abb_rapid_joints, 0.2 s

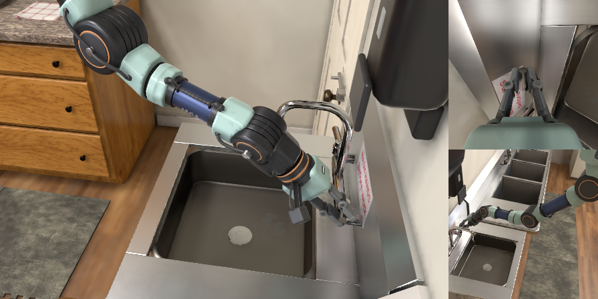R joints 18 32 45 23 -35 -121, 642 -157 1005, 71 0 -71, -71 2 -71, 15. Torso joints 517. Base. Camera 511 -698 1572, -13 77 -63, 99 17 0
MoveAbsJ [18.3,31.8,44.8,22.8,-35.2,-121.2], vmax, fine, tool0;
g_MoveTo 14.6;
Set_torso [517.2];
Set_base [0.0,0.0,0.0];

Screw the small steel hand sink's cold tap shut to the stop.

MoveAbsJ [18.0,34.2,40.5,23.4,-33.5,-124.9], vmax, fine, tool0;
g_MoveTo 9.7;
Set_base [-0.2,-0.1,0.0];
